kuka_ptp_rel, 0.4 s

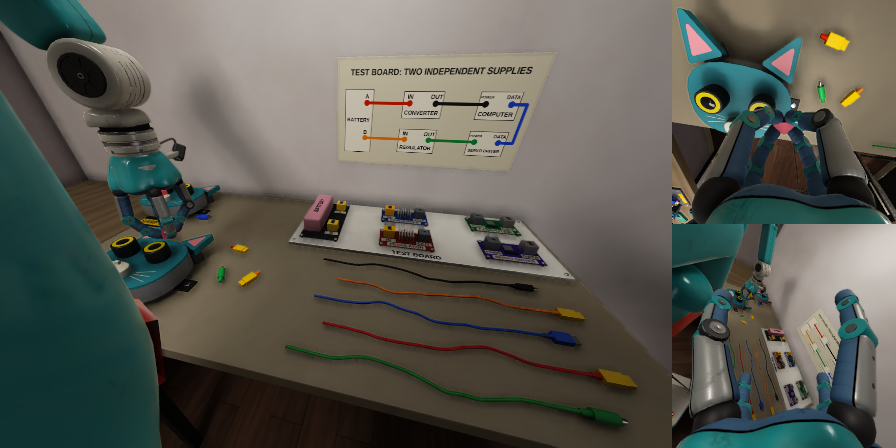R joints 36 57 -3 139 117 -53 82, 288 -112 453, 1 98 -18, 99 -3 -11, 126, tips 0 -73 123, 72 0 123, 0 72 123, -72 0 123. L joints -2 126 -52 138 80 -30 -145, 160 493 105, -3 0 -100, 100 0 -3, 12, tips 0 11 122, 11 0 122, 0 -14 123, -14 0 123. Torso joints 543. Base. Head 46 31. Camera 138 64 310, 60 61 -52, 72 -70 0

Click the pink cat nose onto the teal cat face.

R: PTP_REL {A1 -0.05, A2 -0.01, A3 0.05, A4 -0.03, A5 0.06, A6 -0.04, A7 -0.07}
L: PTP_REL {A1 -2.57, A2 4.64, A3 -15.20, A4 0.96, A5 -16.22, A6 13.70, A7 -5.27}
L: GRIP(0.2)
L: SET_thumb({thumb_x -0.5, thumb_y 0.9, thumb_z 0.7})
L: SET_index({index_x 0.1, index_y 0.0, index_z 0.1})
